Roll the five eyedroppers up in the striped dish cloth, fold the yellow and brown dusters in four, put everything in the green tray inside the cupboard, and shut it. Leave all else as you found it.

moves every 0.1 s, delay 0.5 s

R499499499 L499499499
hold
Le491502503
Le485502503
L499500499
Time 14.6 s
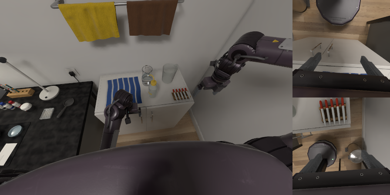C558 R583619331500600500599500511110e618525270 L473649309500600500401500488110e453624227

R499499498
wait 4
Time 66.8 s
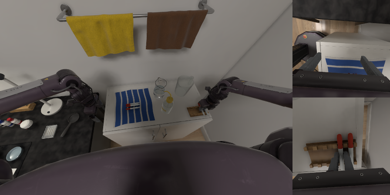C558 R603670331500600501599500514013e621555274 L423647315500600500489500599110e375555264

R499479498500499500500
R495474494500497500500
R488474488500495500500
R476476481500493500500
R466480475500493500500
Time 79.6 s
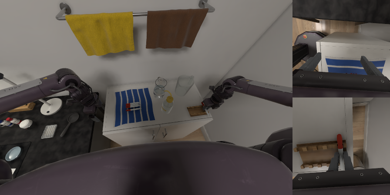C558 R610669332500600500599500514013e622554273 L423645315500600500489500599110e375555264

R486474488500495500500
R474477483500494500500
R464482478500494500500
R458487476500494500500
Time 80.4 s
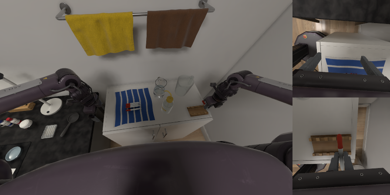C558 R604657327500600500598500520013e625552265 L423645315500600500489500599110e375555264

R455493477499485501500e493496523
R455493478500484501500e490496526
R454494479500484500500
R453495483500484500500
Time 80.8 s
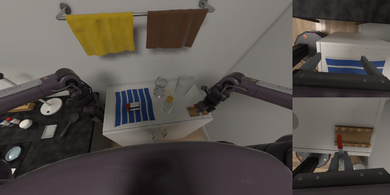C558 R585652317500600501595499531013e626552263 L423645315500600500489500599110e375555264

R452497487500483500500
R453499491500483500500
R455500494500483501500
R456501496499483501500e460500539
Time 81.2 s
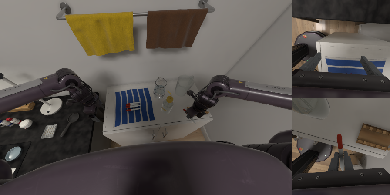C558 R565649307500600501586500551013e623550272 L423645315500600500489500599110e375555264

R456501497500483500500e455500538
R457502497500482500500e455503532
R458502498500482501500e457502526
R456503503500483501500
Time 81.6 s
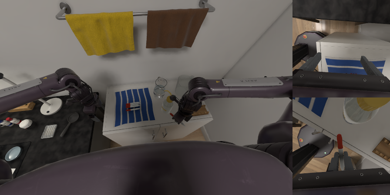C558 R544647302500600501570499571013e611550291 L423645315500600500489500599110e375555264

R454505507500484500500
R454507512500484500500
R456509516500484501500
R458511520500485501500
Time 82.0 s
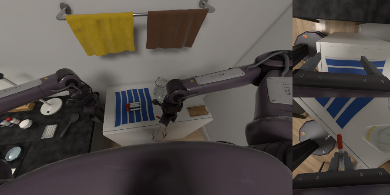C558 R525649300500600500549500587013e592551307 L423646315500600500489500599110e375555264

R460513523501485500500e457504503
R464515523501485500500e460503501
R469516522500486501500
R476516519500488501500
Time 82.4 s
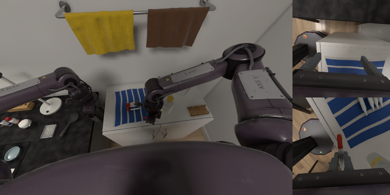C558 R505650304500600500525500597013e571551316 L423644315500600500489500599110e375554264

R482515516501491501500
R488519512501494500500
R490519510501496500500
R494517508500497500500
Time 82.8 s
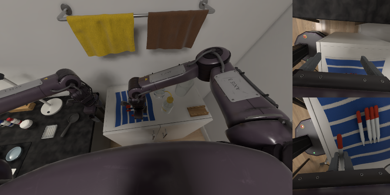C558 R486658314500600500502500600013e552555317 L424646315500600500489500599110e376555264

R497513507
R500509506
R501505505501500501500
R500502505
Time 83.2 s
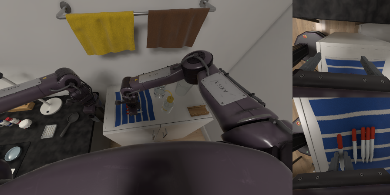C558 R477664321500600500487500599013e542559316 L424645315500600500489500599110e376554264

R500500505
R500500504500500500500
R501500504
R501499502
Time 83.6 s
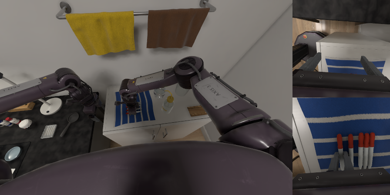C558 R475671325500600499484501599013e538562314 L424645315500600500489500599110e376554264

hold
R501499499
hold
hold
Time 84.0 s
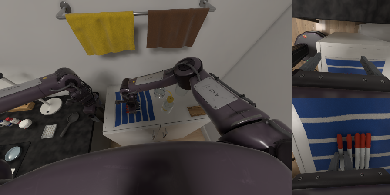C558 R475672327500600500484500599013e537563314 L424645315500600500489500599110e376554264

hold
R502499499
hold
hold
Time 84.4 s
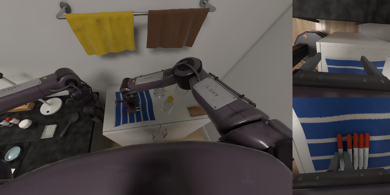C558 R475672328500600500484500599013e537563314 L424645315500600500489500599110e376554264

hold
R502500499500500500505
hold
hold
R501499500
hold
R501499499
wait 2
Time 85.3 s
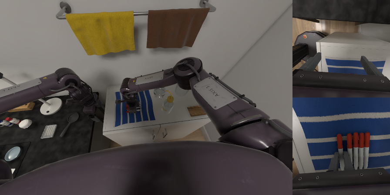C558 R475672328500600500484500599013e537563314 L424645315500600500489500599110e376554264

hold
hold
R501493499 L507502498500499501480e504497508
R501488499 L513505496500498501460e506494512
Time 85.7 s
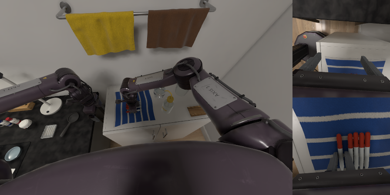C558 R475672328500600500484500599018e537563314 L424645315500600500489500599110e376554264

R501487499 L515505496500498500460
R502488499 L516506496500498500460
R502491499 L516508495500498500465
R504493497500500500506 L518509495500499500470
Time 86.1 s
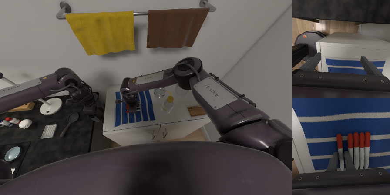C558 R475672328500600500484500599018e537563314 L424645315500600500489500599110e376554264

R512493491 L522512495501499500500
R521492487500500500511e519491504 L527516494501498500490
R528494483 L528518493500498500500
R530496482500500500507 L527519493500498500500
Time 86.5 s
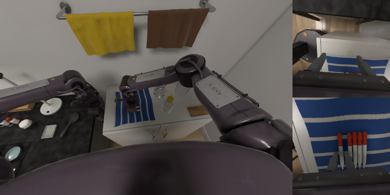C558 R475667328500600500484500599018e538560315 L429648314500600500486500599077e378554268

R529501483 L525521494
R526506485 L523523494500499500500
R523512488 L519522495500499500500
R519514491500500500503 L514518496500499500497
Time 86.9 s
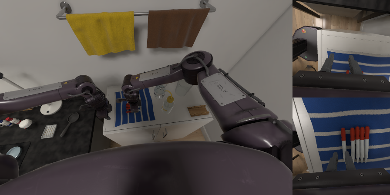C558 R480664325500600500484500599026e544558316 L439654312500600500484500599038e382558274

R513512494 L510513496
R509510496 L507509497
L504505498
R501501499
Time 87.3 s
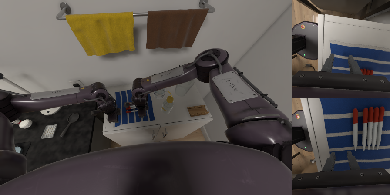C558 R492665318500600500484500599033e555557317 L449664309500600500481500598038e389564280

hold
hold
hold
hold
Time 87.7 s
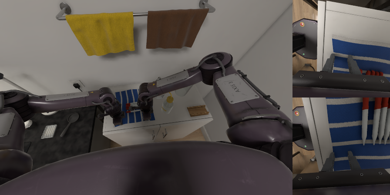C558 R498671315500600500484500599036e560560316 L454671308500600500481500598035e393569283

hold
hold
L501499500
R501499499
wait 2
R501502500 L501502499
R500505500 L501505499
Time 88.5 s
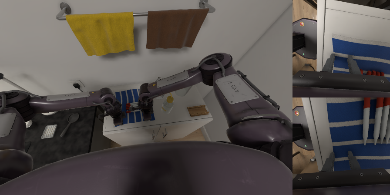C558 R498671315500600500484500599036e560560316 L454671308500600500481500598035e393569283

R500506499 L500506499
R501505499 L500505499
R501504499 L500504499
hold
hold
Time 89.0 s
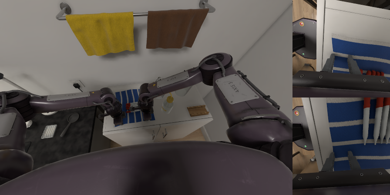C558 R498671316500600500484500599036e560560316 L454671308500600500480500598035e393569283

R501503500500500500495e496498501 L500503500500499500496
R501502501e497498501 L499502501500499500493e502497503
R501502502500500500493 L499502502e503497503
R500502503500500500493 L500502503
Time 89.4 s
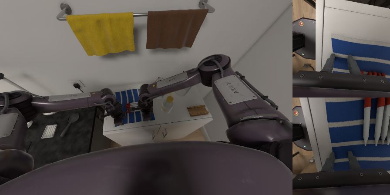C558 R498673316500600500484500599036e559561317 L454673309500600500480500598035e393570284

R501502503501500500493 L500502502500500501493
R501502502501500500493 L499502502501500500493
R501502502 L499502502501500500493
R501502503500500500495 L499502502500500500493
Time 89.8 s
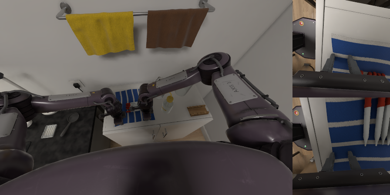C558 R498672317500600500484500599032e559560317 L454672309500600500480500598035e393569284

R500502503 L499502502
R500502503500500500495 L499502503500500501494
R501502503 L499502503
R501502503500500500497 L499502503500500500497
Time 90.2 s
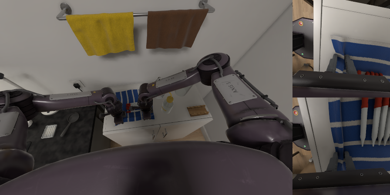C558 R498673318500600500484500599019e558560317 L454673310500600500480500598018e394569284

R501502503 L499502503
R501502502 L499502501501500500497
L499502501
R501502501501500500497
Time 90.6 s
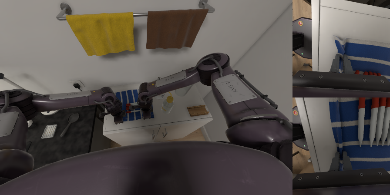C558 R497673319500600500484500599009e558560317 L454673311500600500480500598009e394569285

hold
hold
hold
R501502499500500500497 Le500509497
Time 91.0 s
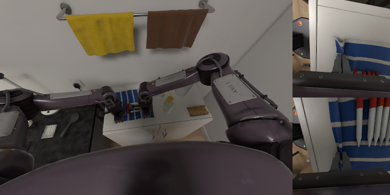C558 R497673320500600499484501599007e558560317 L454673313500600500480500598002e394569285

Le499516493
Le498519490
Le499519490
Le500515492
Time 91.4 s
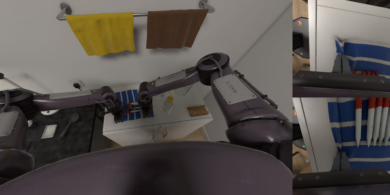C558 R497673320500600500484500599002e558560317 L454673313500600500480500598002e394569285

Re495494501
Re490487502
R501501500e491489501 L499501499
R501496500499500499500 L499497499499500500500
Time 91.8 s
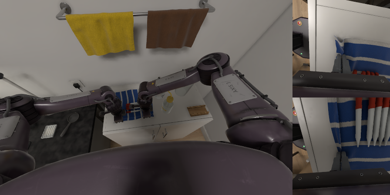C558 R497672320500600500484500599002e558560317 L454672313500600500480500598002e393574282

R501491501499501498500 L499491500498501500500
R501488502499501497500 L500487502e501492507
R501487502499500496500 L500487503499501501500e502489509
R501489503498500496500 L499488503498501500500e504489509
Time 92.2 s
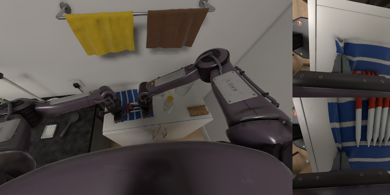C558 R497672320500600500483500599002e556557317 L454672313500600500480500598002e393577280

R500490506498500496500 L500489505497500500500e504489508
R500491507498500496500 L500491507497500500500e506491509
R500492508498500497500 L499492508497500500500e506491509
R500493509498500497500 L499493509497500500500e506492508
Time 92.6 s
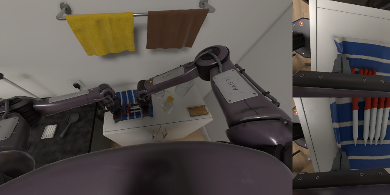C558 R497669321503600498484502599002e554554317 L454669313500600499481502598002e393575280

R500493510498500496500 L499494510498500500500e508492509
R500496510497500496500 L499496510497500500500e509491510
R500498510497500497500 L499497510497500500500e510493510
R500499510497501497500 L499498510497500500500e511497509
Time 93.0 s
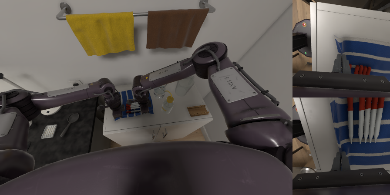C558 R497664324509599495485506599002e551552317 L453664316501600494482506598002e394570284

R500500510497501497500 L499499510497500500500e511499508
R500500510497500497500 L499500511497500500500
R500500511498500497500 L499501511497500500500
R500501511498501497500 L500501510496500500500
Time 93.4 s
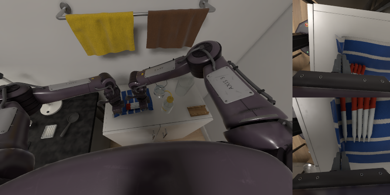C558 R496662328514599491485511598002e546551317 L453662321501599490481510598002e397566287

R500501510497501498500 L499500510497500500500
R501501510497500499500 L499500511498500500500
R500502510498500499500 L500501510498500500500
R501503510498500499500 L500503510497500500500
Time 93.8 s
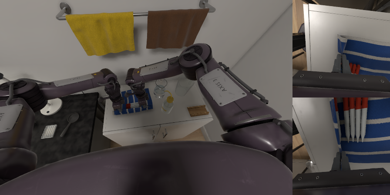C558 R496662333518597486487517598002e539552316 L452663326502599485482515597002e401565290

R500503510498500500500 L499504510497501500500
R501504510498501500500 L499504510498501500500
R501505509498501500500 L499504509498500500500
R501505508498500500500 L499504508e517509505
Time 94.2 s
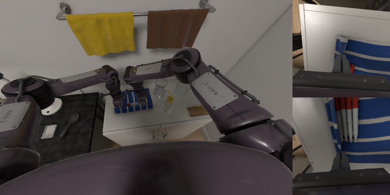C558 R495663338520596482488521597002e533555314 L452663331502598480482520596002e406565293

R500503506 L500503506499500500500
R500500502 L500502503499500500500
hold
L501499498
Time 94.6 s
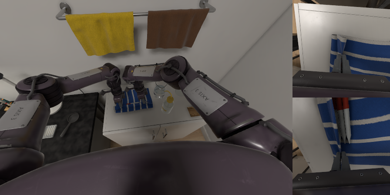C558 R495665344521595478489525596002e525560311 L451665336503597476482524596002e412566296

hold
hold
hold
R503498497
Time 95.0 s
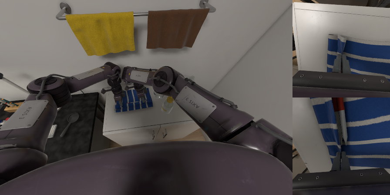C558 R494667347521595477489526596002e518566306 L451667339503597474482526595002e418569297

R504498496
hold
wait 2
R503499497500500500510 L500499499501500500510
R503499498501500500507 L500499500501500501507
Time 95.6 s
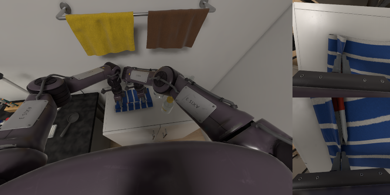C558 R494667346521595477489526596002e519565306 L451667339503597475482526595002e417569297

R503499499502500501500 L500499501502500501500e504496503
R503499500502500501510 L501499501502500500511e502494502
R502499499502500501500 L501499500502500500500e502496503
R501498498502499501508 L500499500502500501505e503496503
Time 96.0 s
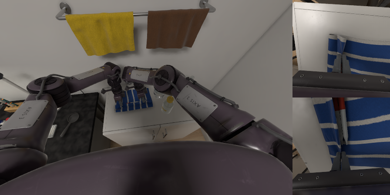C558 R494667346521595477489526596002e519565307 L451667339503597475482526595002e417569297

R502498499 L501499501502500500500e503496502
R502499500502500500504 L501498501502500500513e503497503
R501499500502500501500 Le503497502
R502498500502500501504 L500499500502500500504
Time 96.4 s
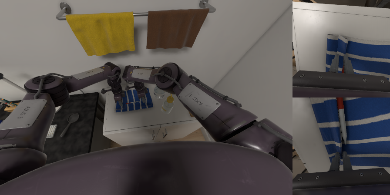C558 R494667347520596479489524596009e521564308 L451667340503597477482523596012e416567297

R502499500 L501499501502500500500
R501499499502500501504 L501499501502500500504
R501499499502499501500 L501499501502500500500
R502498500502499501504 L500499500502500501504
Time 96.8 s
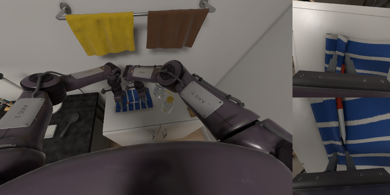C558 R494667348519596481488521597021e523562309 L451666341502598480482520596020e416565298

R501498500 L500499500502500501500
R502499501502500501504 L500498501502500500504
R502499501502500501500 L501498502502500500500
R501499501502500501500 L501499502502500500500
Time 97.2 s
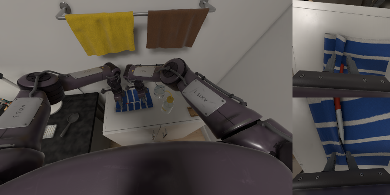C558 R494666348518597484488518598029e526561310 L451666341502598482482518597028e415564298

R500499502503499501500 L501499503503500501500
R501498504504499500500 L500498504504500501500
R501497505504500500500 L500497505505500500500
R501497505505500501503 L499497506505500500503
